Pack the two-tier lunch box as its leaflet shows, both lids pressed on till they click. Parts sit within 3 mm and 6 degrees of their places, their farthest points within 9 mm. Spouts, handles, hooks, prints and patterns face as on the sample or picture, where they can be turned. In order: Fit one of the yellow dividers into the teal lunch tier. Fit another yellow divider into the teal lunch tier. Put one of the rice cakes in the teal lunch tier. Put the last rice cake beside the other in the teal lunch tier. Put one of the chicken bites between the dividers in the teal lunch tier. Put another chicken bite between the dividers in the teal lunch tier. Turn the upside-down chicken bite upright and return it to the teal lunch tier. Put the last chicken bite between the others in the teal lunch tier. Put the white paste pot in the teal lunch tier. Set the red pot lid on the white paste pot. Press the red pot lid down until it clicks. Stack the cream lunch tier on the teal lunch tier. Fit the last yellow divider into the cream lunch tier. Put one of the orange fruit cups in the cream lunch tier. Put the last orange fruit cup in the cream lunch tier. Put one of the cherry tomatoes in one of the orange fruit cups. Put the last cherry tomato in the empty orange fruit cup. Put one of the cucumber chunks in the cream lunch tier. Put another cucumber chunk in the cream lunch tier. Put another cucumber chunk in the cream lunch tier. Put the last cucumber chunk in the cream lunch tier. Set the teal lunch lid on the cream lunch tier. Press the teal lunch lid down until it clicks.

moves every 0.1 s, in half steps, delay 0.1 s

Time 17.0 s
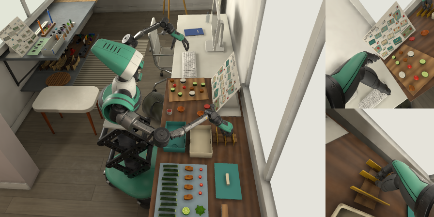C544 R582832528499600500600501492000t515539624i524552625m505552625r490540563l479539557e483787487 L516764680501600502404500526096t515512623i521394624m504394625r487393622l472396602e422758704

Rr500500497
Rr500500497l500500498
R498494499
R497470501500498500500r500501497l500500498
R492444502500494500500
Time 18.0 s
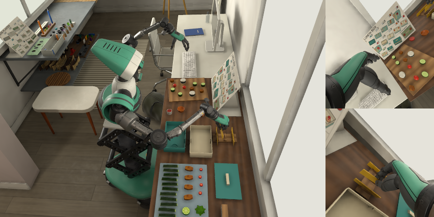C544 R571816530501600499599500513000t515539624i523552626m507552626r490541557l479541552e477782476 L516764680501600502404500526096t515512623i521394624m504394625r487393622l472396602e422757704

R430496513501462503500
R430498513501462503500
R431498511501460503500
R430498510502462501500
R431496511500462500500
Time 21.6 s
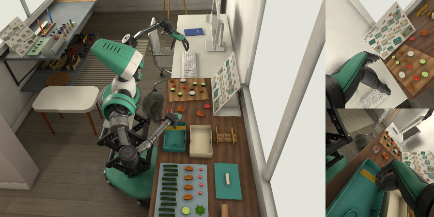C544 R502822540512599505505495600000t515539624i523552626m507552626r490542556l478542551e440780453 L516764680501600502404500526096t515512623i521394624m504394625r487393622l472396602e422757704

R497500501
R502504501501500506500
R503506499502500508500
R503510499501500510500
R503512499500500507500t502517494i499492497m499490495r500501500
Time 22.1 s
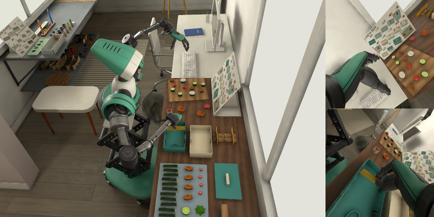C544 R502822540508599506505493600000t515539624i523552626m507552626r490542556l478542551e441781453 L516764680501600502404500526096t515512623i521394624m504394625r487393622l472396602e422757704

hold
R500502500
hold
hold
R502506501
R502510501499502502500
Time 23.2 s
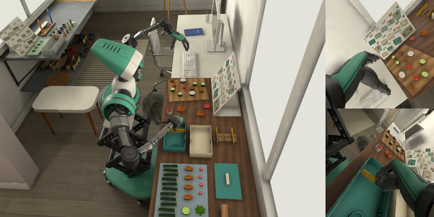C544 R502829541505600505505494600000t516539624i525553626m508552626r490543556l478542551e443784454 L516764680501600502404500526096t515512623i521394624m504394625r487393622l472396602e422757704

R500516500
R500508500
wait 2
Rt501509497i499496499m499495497
Rt501500500i500499500m500499500
Rt500499500i500501500m500501500
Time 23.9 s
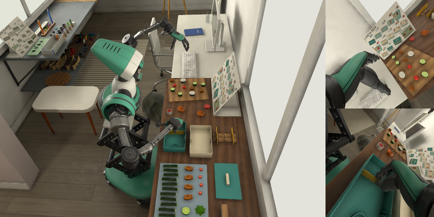C544 R502832540505600505505494600000t516539624i525553626m508552626r490543556l478542551e442785454 L516764680501600502404500526096t515512623i521394624m504394625r487393622l472396602e422757704

Rt500499500i500502500m500502500
Rt500499500i500503500m500502500
Rt500498500i500503500m500503500
Rt499494499i499507499m500508499r500498503l500499503
R500500500t499495499i499505499m499507499r500497504
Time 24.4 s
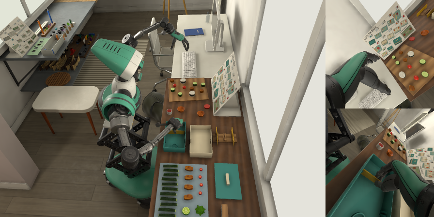C544 R502832540505600505505494600005t516536625i525556626m508556626r490543556l478542551e442785454 L516764680501600502404500526096t515512623i521394624m504394625r487393622l472396602e422757704

Rt499498500m499504500r500500505l501498506
Rr500499504
Rr500500502l500500503
Rr500500502l500500502
Rr500500502l500500502
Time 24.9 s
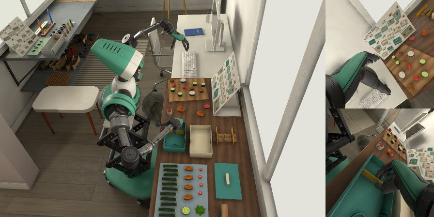C544 R502832540505600505505494600013t515533624i524561625m507561626r490541562l478540557e442785454 L516764680501600502404500526096t515512623i521394624m504394625r487393622l472396602e422757704

Rr500499503
Rr500500502
Rr500500502
hold
Rl500500501
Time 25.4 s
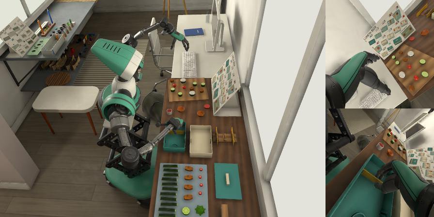C544 R502832540505600505505494600013t515533624i524561625m507561626r490540566l478539559e442785454 L516764680501600502404500526096t515512623i521394624m504394625r487393622l472396602e422757704

R503482499500502500500e504488498
R508454498500504500500t500499500
R528438497500514500500t500497500i500502500m499502500
R552444493499526502500
R570462490499534502500i500502500m500502500
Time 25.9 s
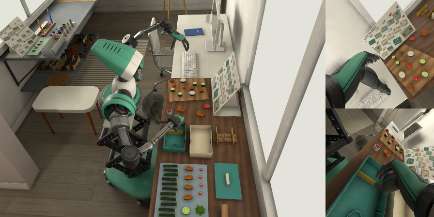C544 R504825540506600505510495599015t515532624i524561625m507561626r490540566l478539560e444782454 L516764680501600502404500526096t515512623i521394624m504394625r487393622l472396602e422758704

R576478489499538502500
R578490488499538502500
R577494487500538500500
R576494489500538500500
R576494489500540500500e533496516
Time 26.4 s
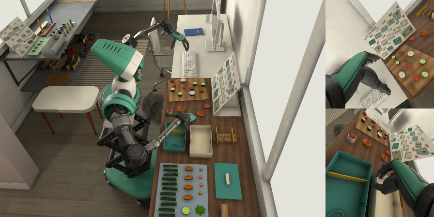C544 R524819537504600503541496591018t515530624i524563625m507563626r490540566l478539560e452783457 L516764680501600502404500526096t515512623i521394624m504394625r487393622l472396602e422758704

R577494490500540500500e537498521
R578494488500538500500e537500523
R577496487499538502500
R577496487497538501500
R576496489498538499500
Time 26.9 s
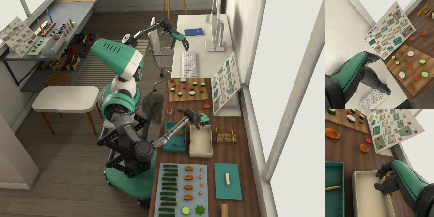C544 R546817534502600501572498569018t515530624i524563625m507563626r490540566l478539560e464784465 L516764680501600502404500526096t515512623i521394624m504394625r487393622l472396602e422757704

R577494490500538500500
R578494488500540500500
R578494488500540500500
R577496487500538500500
R576494489500538500500
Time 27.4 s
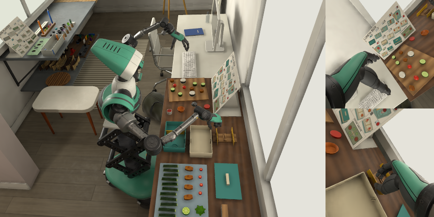C544 R566816531501600501592499540018t515530624i524563625m507563626r490540566l478539560e475783475 L516764680501600502404500526096t515512623i521394624m504394625r487393622l472396602e422757704

R576496489500538500500e546482550
R578494488500540500500
R580496486500540500500
R578498488500538500500
R563514490498530499500
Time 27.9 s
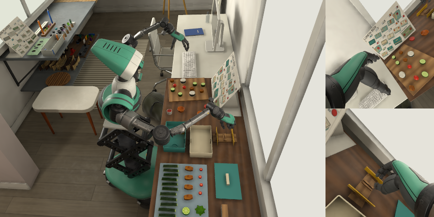C544 R584815529499600501600501509018t515530624i524563625m507563626r490540566l478539560e485779487 L516764680501600502404500526096t515512623i521394624m504394625r487393622l472396602e422757704

R539534494498520499500
R519536496498512499500 L498500499
hold
R501504498
hold
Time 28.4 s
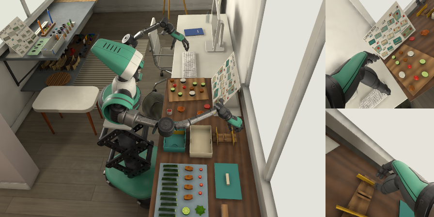C544 R594821527499600501600501492018t515530624i524563625m507563626r490540566l478539560e490778499 L516764680501600502404500526096t515512623i521394624m504394625r487393622l472396602e422757704

hold
R500510500
R500528500498500499500
R499540502498502499500
R499542502
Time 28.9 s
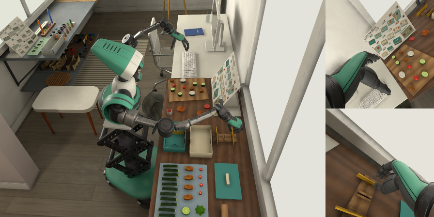C544 R594824527500600500600500492018t515530624i524563625m507563626r490540566l478539560e489781499 L516764680501600502404500526096t515512623i521394624m504394625r487393622l472396602e422757704

R500534500
R500528500
R500518500
hold
hold
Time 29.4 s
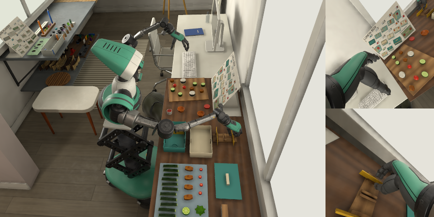C544 R594832527500600500600500491018t515530624i524563625m507563626r490540566l478539560e489783500 L516764680501600502404500526096t515512623i521394624m504394625r487393622l472396602e422757704

Rt500501500m500499500
Rt500506500i500496500m500494500
hold
Rt500505500i500496500m500494500
Rt500505500i500496500m500494500
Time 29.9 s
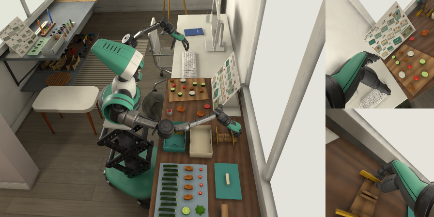C544 R594832527500600500600500492008t515535625i524559625m507557626r490540566l478539560e489783500 L516764680501600502404500526096t515512623i521394624m504394625r487393622l472396602e422757704

Rt500505500i500496500m500494500
Rt500505500i500495500m500495500
Rt500500499i500495500m500499499
Rt500500499i500495500
Rt501508498i499499499m499495498l501500499
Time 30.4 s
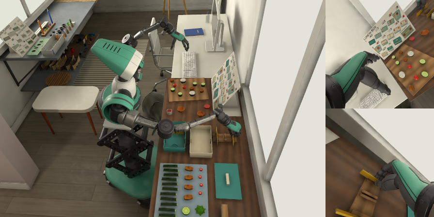C544 R594832527500600500600500492001t515538625i524554626m507554626r490540566l478539560e489783500 L516764680501600502404500526096t515512623i521394624m504394625r487393622l472396602e422757704

Rt501515496i499498498m499492497r500500497l501500498
Rt502521493i498495497m499490496l501500497
Ri498493497m499490495r500500497
Rr500500497l500500497
hold
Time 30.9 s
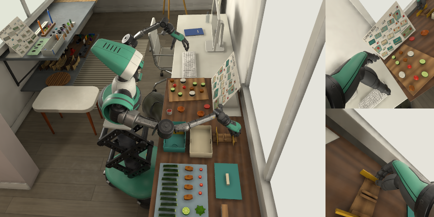C544 R594832527500600500600500492000t515541624i523554625m506553626r490540563l479540556e489783500 L516764680501600502404500526096t515512623i521394624m504394625r487393622l472396602e422757704

Rm499489494r500500497l500500498
Rr500500497l500501498
hold
R497482501500498500500m499489495r500501497l500501498
R494454498
R478432498500490500500e490476460
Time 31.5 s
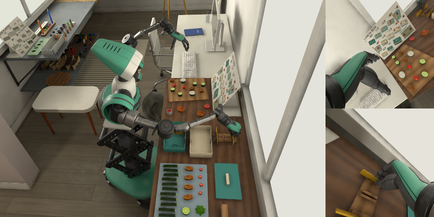C544 R594830528500600500600500493000t515540625i523554625m507553626r491541558l479541553e489782498 L516764680501600502404500526096t515512623i521394624m504394625r487393622l472396602e422757704

R453426496500478500500t501518493r499501499l500501498e478480434
R432442495500468500500e463492420
R422466496502464501500
R418486495501462503500r500501499
R418496495501462503500
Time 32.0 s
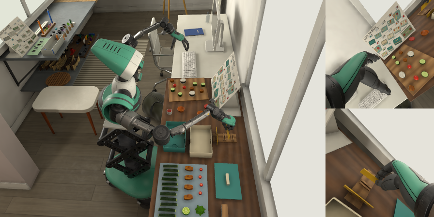C544 R581816527501600500599499512000t515540625i523554625m507552626r490542557l478542551e482780484 L516764680501600502404500526096t515512623i521394624m504394625r487393622l472396602e422757704

R418496495502462501500
R418498495502460501500
R418498495499460502500
R418498495499462502500
R418496495501462503500
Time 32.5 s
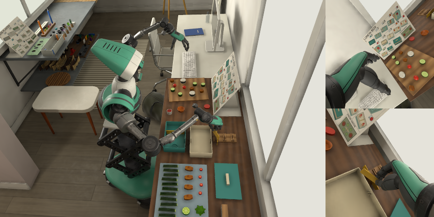C544 R558815525501600500588499548000t515540625i523554625m507552626r490542556l478542551e466783466 L516764680501600502404500526096t515512623i521394624m504394625r487393622l472396602e422757704

R418496495501460503500e449490461
R419496496501460503500
R419496496502462501500
R418496495502462501500
R418498495501460503500
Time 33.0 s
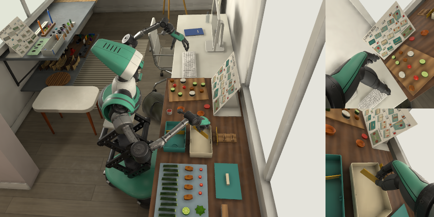C544 R539814524501600500569499572000t515540625i523554625m507552626r490542556l478542551e455781458 L516764680501600502404500526096t515512623i521394624m504394625r487393622l472396602e422758704

R418498495501460503500
R419496496501462503500
R419496496501462503500
R421496495501460503500
R419502494502460501500
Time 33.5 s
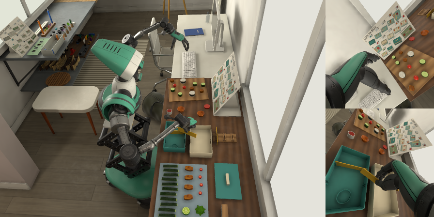C544 R518813523501600501541499591000t515540625i523554625m507552626r490542556l478542551e442778453 L516764680501600502404500526096t515512623i521394624m504394625r487393622l472396602e422758704

R418506495502462501500
R434522496501470503500
R461540499499480502500
R484538499
R494520498
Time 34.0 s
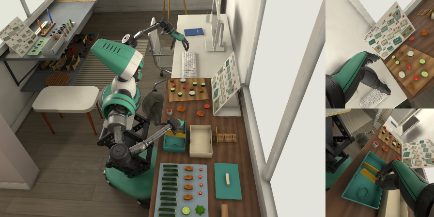C544 R501818522500600501513499599000t515540625i523554625m507552626r490542556l478542551e432774450 L516764680501600502404500526096t515512623i521394624m504394625r487393622l472396602e422758704

hold
hold
R500500500500498500500
R502500501503494495500t500518493i499494498m498489494r500501500
R501502503505488489500
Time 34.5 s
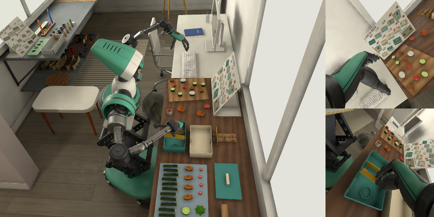C544 R500819521500600501512499599000t515540625i523554625m507552626r490542556l478542551e431774450 L516764680501600502404500526096t515512623i521394624m504394625r487393622l472396602e422758704

R500502504504484486500
R500502504504486486500
R499504502504492490500
R497506501502496494500
hold
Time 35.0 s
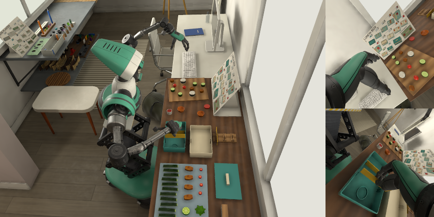C544 R501820522510599505501494600000t515540625i524554625m507552626r490543556l478542551e429773449 L516764680501600502404500526096t515512623i521394624m504394625r487393622l472396602e422758704

R500502500
hold
hold
R498500499501498503500
R496502500501494506500
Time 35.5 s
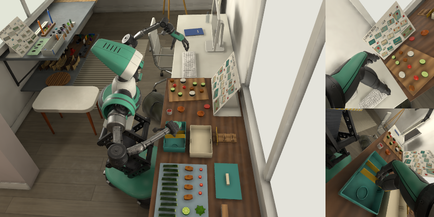C544 R500821522510599506500494600000t515540625i524554625m507552626r490543556l478542551e429773449 L516764680501600502404500526096t515512623i521394624m504394625r487393622l472396602e422758704

hold
R497502501502498504500
R501502498501500506500
R503506499499500509500
R503510499499500509500
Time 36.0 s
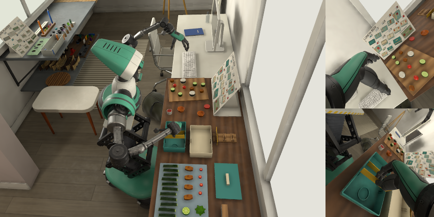C544 R500822522506600507498493600000t515540625i524554625m507552626r490543556l478542551e430774449 L516764680501600502404500526096t515512623i521394624m504394625r487393622l472396602e422758704

R503512499500500507500
R503508499
hold
hold
hold
R500506500502500501500t499517493
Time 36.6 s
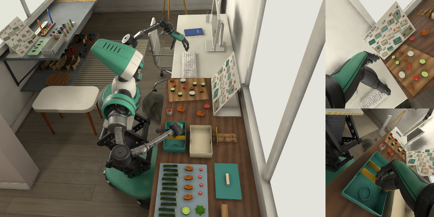C544 R500824522502600507499493600000t515540625i524554625m507552626r490543556l478542551e433776450 L516764680501600502404500526096t515512623i521394624m504394625r487393622l472396602e422758704

R500516500
R498526499
R498532499
R500530500
R500524500
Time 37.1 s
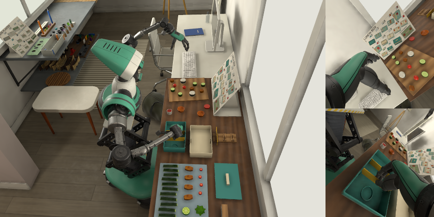C544 R500829522501600507499493600000t515540624i523554625m507552626r490543556l478542551e433778450 L516764680501600502404500526096t515512623i521394624m504394625r487393622l472396602e422758704

hold
R498504499
R500500500
R500500500
Rt499513495i499495498m498492495
Rt500504499i500498500m499497499
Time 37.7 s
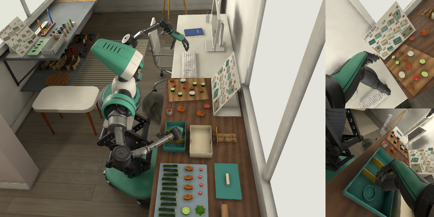C544 R500832522501600507499493600000t515540624i523554625m507552626r490543556l478542551e433778450 L516764680501600502404500526096t515512623i521394624m504394625r487393622l472396602e422758704

Rt500499500i500501500m500501500
Rt500499500i500501500m501501500
Rt500499500i500502500m501502500
Rt500498500i500503500m500502500
Rt500495500i500506500m500507500r500499501l500499501
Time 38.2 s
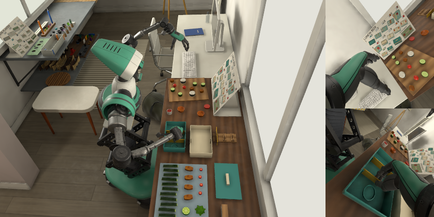C544 R500832522501600507499493600002t515538625i524556626m507554626r490543556l478542551e433778450 L516764680501600502404500526096t515512623i521394624m504394625r487393622l472396602e422758704

Rm500507499r500500503
Ri500502500m500505499r500498506l500499504
Rr500499503l500499503
Rm499500500r500497504l501499506
Rr500498504
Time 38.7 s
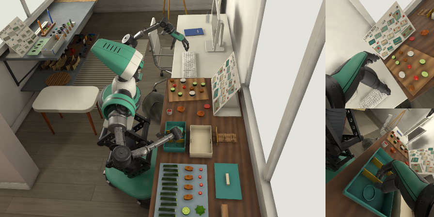C544 R500832522501600507499493600013t515533625i524561626m507561625r490541561l478540554e433778450 L516764680501600502404500526096t515512623i521394624m504394625r487393622l472396602e422758704

Rl501499504
Rl500500502
Rr500501501l500500501
Rr500501501
Li499500500m500507500r500502500
Li497500500m500533494r500520501l501508504
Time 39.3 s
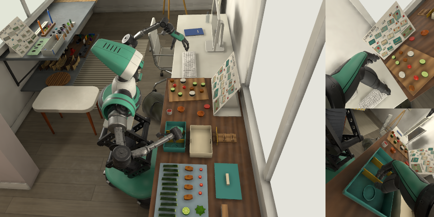C544 R500832522501600507499493600013t515533625i524561625m506561625r490540565l479539559e433778450 L516764680501600502404500526096t515512623i521394624m504395625r487394622l472396602e422758704

Li495500500m501555473r501551487l503537506
Li495500500m502550457r502562457l507561486
Lm502527461r502541448l506553460
Lr502514463l504526456
Lm500503492r501501487l500503474
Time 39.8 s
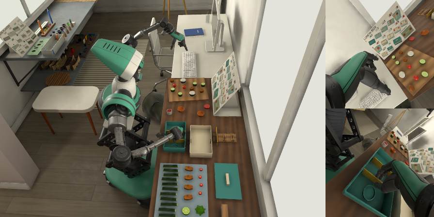C544 R500832522501600507499493600013t515533625i524561625m506561625r490540566l479539559e433778450 L516764680501600502404500526072t515512623i515395624m506456580r490460572l479462571e422758704

Lm500500495l500500492
Lr500500496l501500495
Ll500500496
Lr500500498l500499497
Lr500500499
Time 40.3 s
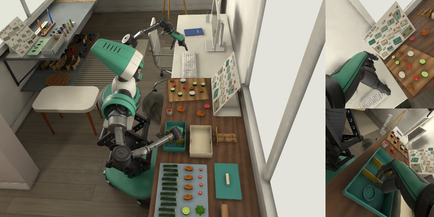C544 R500832522501600507499493600013t515533625i524561625m506561625r490540566l479539559e433778450 L516764680501600502404500526072t515512623i515395624m506456575r490460566l479461559e422758704

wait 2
R500470496500502500500 L503518499493506500500t500498501i500506502
R500438488500506500500 L506542499486514500500t500493502i500513502
R498422473498518499500 L508572498480522502500t500488501i500516501
R496428457499530502500 L511596498477526502500t500487501i500512500
R496442446499538502500 L511608498475528503500i500509500
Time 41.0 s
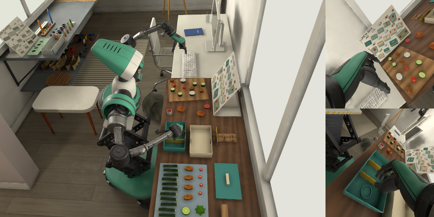C544 R500822519502600507504493600013t515533625i524561625m506561625r490540566l479539559e430774449 L517772679500600493406502535060t515506625i515408626m506456575r490460566l479461559e419758704

R497458441499540502500 L513610499475528503500i500505500
R495466440499538502500 L514612497475528506500t500496499i500504500
R497468441499538502500e444458507 L514612497477530507500t500493499
R497470441497540501500 L514610497476530508500t500494500i500509499m500500499r500499499
R497470441497540501500 L514606497479526508500t500502500i500501500r500499500
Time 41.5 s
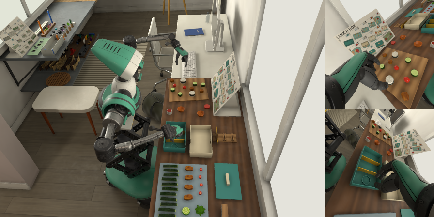C544 R499810504503600505538494592013t515533625i524561625m506561625r490540566l479539559e414760449 L520801678490596472418508557042t515493625i515417626m506456575r490460566l479461559e423761705

R497470441499540502500 L511590498484520506500t500499500i500498500
R498470440499538502500 L507566497491514504500r500500501
R498470440499538502500 L503534499496506502500t500497500
R495470440498540503500 L500512500
R494468442499540502500 Lt500499500
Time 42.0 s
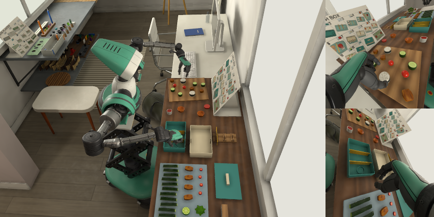C544 R499803489503600503568496573013t515533625i524561625m506561625r490540566l479539559e401751453 L522821677480590462428512568039t515490625i515417625m506456574r490460566l479461559e435765705

R497470441499538502500 Lm500500501
R497470441499538502500
R498470440498540503500
R497468441499540502500
R497470441499540502500
